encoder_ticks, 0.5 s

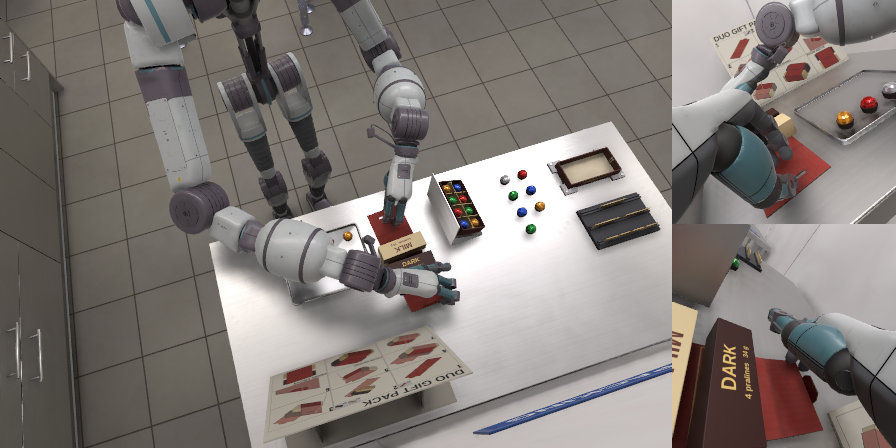R joints 54 16 -53 75 57 -44 -20, 794 106 4, 20 19 -96, 53 81 27, 0, tips 83 118 98, 33 100 129, 6 107 138. L joints 5 23 -8 124 39 -60 -2, 546 131 28, 21 -32 -93, -87 38 -32, 20, tips 22 -38 152, 30 -78 154, 6 -78 154. Torso joints 565. Camera 1008 -185 1218, -38 13 -91, 45 89 -6
2668,2233,1441,2896,2696,1547,1816,0,83,118,98,33,100,129,6,107,138,2101,2315,1962,3457,2496,1370,2030,20,22,-38,152,30,-78,154,6,-78,154,565

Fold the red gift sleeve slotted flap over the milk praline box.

2665,2251,1445,2964,2669,1514,1865,0,83,118,98,33,101,130,8,101,136,2098,2313,1960,3447,2498,1383,2021,33,19,-24,155,30,-79,155,6,-79,154,563
